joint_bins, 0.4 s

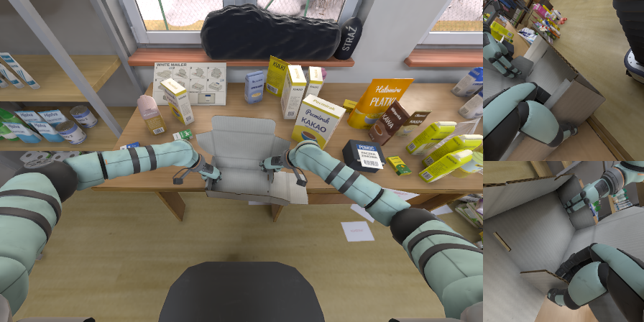R joints 38 36 -43 89 76 -59 -30, 513 -111 805, 30 -6 -95, 19 98 0, 18, tips 12 24 104, 18 55 105, 3 54 105. L joints 60 45 -78 84 103 -50 -38, 473 118 781, 11 13 -98, 3 99 14, 3, tips 13 -28 103, 17 -44 106, 4 -45 104. Torso joints 277. Base. Head 0 48. Camera 118 0 1396, 60 0 -80, 0 -100 0

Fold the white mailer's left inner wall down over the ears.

131 135 129 143 131 119 143 57 128 128 128 128 128 128 128 128 128 128 128 128 128 128 128 128 0 128 128 128 128 128 128 128 128 128 128 128 128 128 128 128
